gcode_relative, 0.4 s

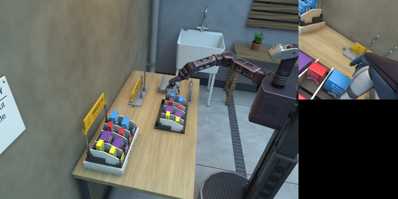R 622 -68 140, -7 22 -97, 97 25 -1, 60, tips 13 -10 103, 13 88 104, 5 36 63, -8 34 56, -18 32 50. Base. Camera 228 1135 965, 35 -73 -58, -89 -45 4

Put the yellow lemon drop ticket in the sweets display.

G91 G1 X-7.7 Y-49.8 Z10.0 A-1.4 B-1.5 C0.0 S31.1
M100 (thumb) 0.1 19.1 1.2
M100 (index) 0.1 -24.6 1.0
